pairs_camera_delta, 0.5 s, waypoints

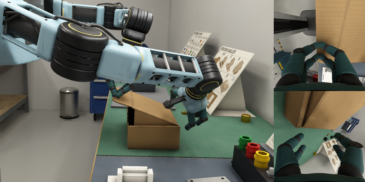R 147 60 885, -6 45 89, -42 -82 39, 78, tips 18 -47 131, 19 47 131, -19 47 131, -19 -47 131. L -61 3 891, -30 93 20, 95 28 10, 0, tips 19 6 131, 19 -6 131, -19 -6 130, -19 6 130. Base. Camera 357, 4 -97 -22

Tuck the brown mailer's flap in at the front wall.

R: position x=-14 y=+9 z=+37 rotation rx=+0.1 ry=-0.4 rz=-1.1 grip=-12 thumb thumb_x=+0 thumb_y=+5 thumb_z=+0 index index_x=+0 index_y=-6 index_z=+0 middle middle_x=+0 middle_y=-6 middle_z=+0 ring ring_x=+0 ring_y=+7 ring_z=+0 | L: position x=-29 y=+2 z=+0 rotation rx=+0.2 ry=+0.3 rz=-2.3 thumb thumb_x=+0 thumb_y=-4 thumb_z=-2 index index_x=+0 index_y=+6 index_z=-2 middle middle_x=+0 middle_y=+3 middle_z=-1 ring ring_x=+0 ring_y=-3 ring_z=-1 | base forward=+0 left=+0 turn_left=+0.0
